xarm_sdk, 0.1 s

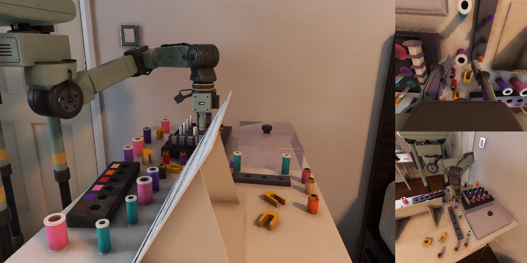R 635 95 97, 0 0 -100, 5 -100 0, 46. Base. Camera 775 -753 377, -17 94 -28, 98 18 -1
arm.set_servo_cartesian([635.1, 94.7, 97.3, -180.0, 0.0, 2.7])
arm.set_gripper_position(323)
base.move(0.0, 0.0, 0.0)

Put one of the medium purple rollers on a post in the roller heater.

arm.set_servo_cartesian([635.4, 94.3, 94.3, -180.0, 0.0, 2.7])
base.move(-0.2, 0.1, 0.0)
